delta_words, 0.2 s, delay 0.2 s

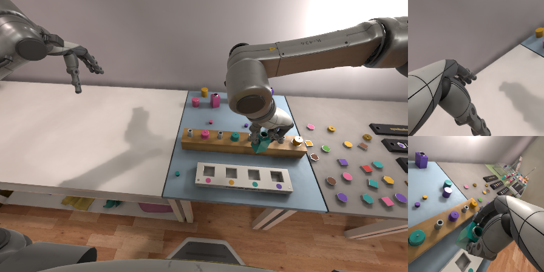R 180 379 305, 0 100 1, 96 0 28, 31, tips 14 26 134, 26 72 135, 7 72 135, -11 46 60. L -396 304 508, 0 100 0, -7 0 -100, 104, tips 9 10 133, 25 -112 135, 6 -113 135, -11 -113 131. Base. Camera 539, 0 77 64, 100 0 0

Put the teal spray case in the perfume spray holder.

R left 6 down 54 near 46 tipnear 1 cw 18 close 15t502521494i499489497m499489496r500500500 L down 1 B500500500
